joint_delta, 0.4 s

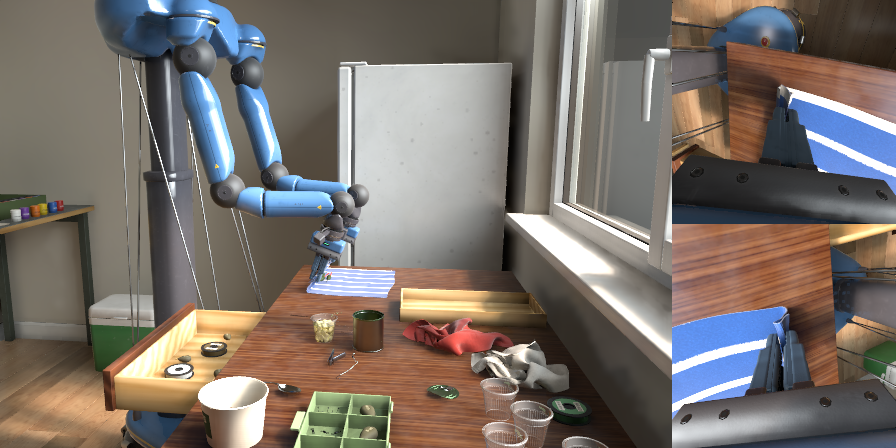R joints -10 6 83 4 -109 -78, 392 -142 794, -33 1 -94, -94 1 33, 8. L joints -17 11 77 7 -109 -72, 399 94 795, -37 0 -93, 93 -1 -37, 2. Torso joints 737. Base. Camera 715 -1664 1215, -17 97 -17, 99 17 0

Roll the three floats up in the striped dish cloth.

R509571387505477492499 L511570378509493482499 B500500500
